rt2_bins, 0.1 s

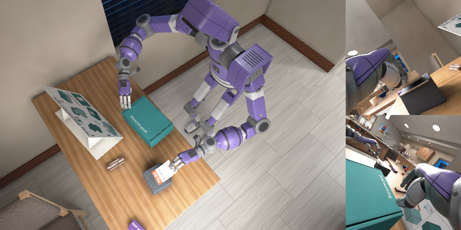R 539 -151 157, 28 41 -87, 47 73 50, 33, tips 15 23 124, 21 70 125, 4 70 125, -12 70 122. L 557 259 118, 81 -9 -57, -57 6 -82, 0, tips 15 -41 123, 21 -51 125, 5 -51 125, -12 -46 121. Base. Camera 769 497 1291, -30 -35 -89, -78 62 2

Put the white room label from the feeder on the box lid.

0 128 128 128 128 128 128 188 128 130 128 128 127 128 128 127 128 128 127 128 125 128 139 128 128 128 255 128 128 128 128 128 128 128 128 128 128 128 128 128 128 128
